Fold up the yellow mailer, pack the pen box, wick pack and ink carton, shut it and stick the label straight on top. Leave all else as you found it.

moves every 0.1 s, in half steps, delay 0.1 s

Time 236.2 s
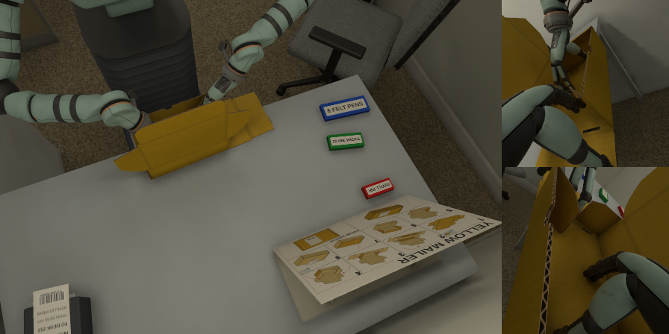C568 R456736362502600499598498483075t514494603i517581606m504582605e359695371 L485731393485599501560509580080t512510603i517413605m503411605e553668461

Rm500485502 L503498496500500500500
Rt499500500i500499500 L532496488498498496500i501497499
Rt499497501m500491503 L548496489495494494500
Rt499496501m500493503 L554496499494492492500
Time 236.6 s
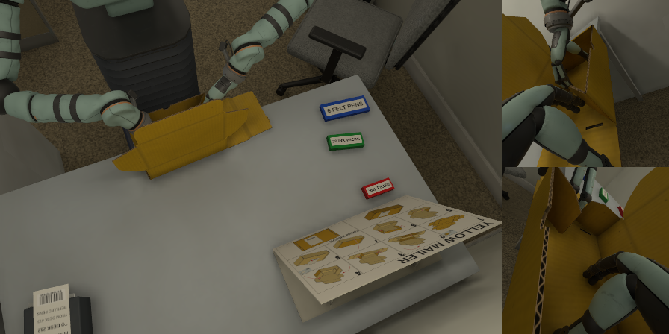C568 R456736362502600499598498483074t513493603i517580606m504578605e359695371 L490731392486599499558509581080t512510603i518409604m503411606e554666463

Ri500499500m500496503 L552498514494492492500
Rt500498500i500506500m499498504 L548500527491492491500i500501501
Ri500508499m499500504 L539500536489490497500
Ri500507499m499503504 L529502539488484508500
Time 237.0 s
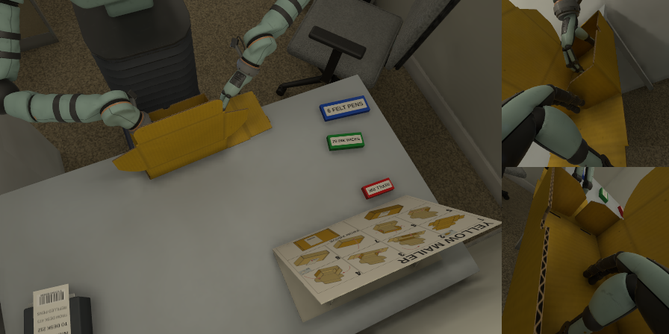C568 R456736362502600499598498483080t513489603i517586605m504579605e359695371 L501731397491599491553512584080t512510603i518410604m503411606e556662474

Ri500503499m499505504 L520502539489480517500
Rm499507503 L517502538487480523500
Rm499508502 L517502538487480523500
Rm499510501 L517502538486480521500
